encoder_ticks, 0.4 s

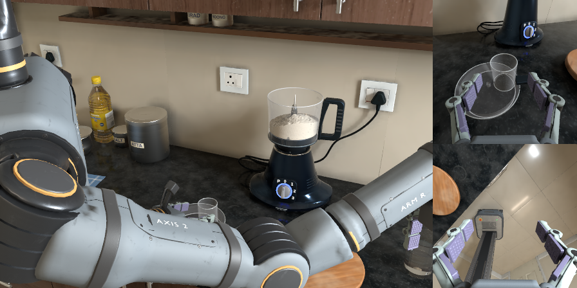R joints 57 0 59 0 -116 0, 642 -216 290, 0 0 -100, 0 -100 0, 106. L joints -40 0 115 -72 -31 82, 390 328 102, 79 49 -37, 53 -85 0, 82. Torso joints 873. Camera 148 -611 801, 27 85 -45, 95 -32 -3
2695,2048,2716,2047,734,2048,106,1598,2044,3356,1229,1694,2985,82,873

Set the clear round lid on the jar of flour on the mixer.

2696,2048,2714,2047,735,2048,106,1653,2094,3307,1276,1675,2984,82,873
